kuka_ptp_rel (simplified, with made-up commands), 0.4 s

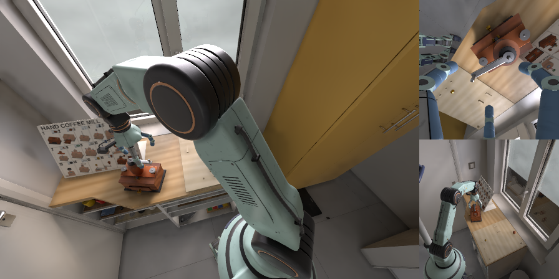R joints -30 29 85 -3 64 36, 476 266 249, -2 -1 -100, 99 -10 -2, 111, tips 0 -65 147, 54 31 147, -54 31 147. Torso joints 315. Base. Camera 37 172 733, 57 -31 -76, -48 -88 0

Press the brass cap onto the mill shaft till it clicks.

PTP_REL {A1 7.04, A2 -5.57, A3 17.10, A4 0.21, A5 -11.81, A6 0.66}
GRIP(80.4)
SET_thumb({thumb_x 0.0, thumb_y 9.9, thumb_z 0.1})
SET_index({index_x -11.8, index_y -7.2, index_z 0.0})
SET_middle({middle_x 11.9, middle_y -7.1, middle_z 0.0})
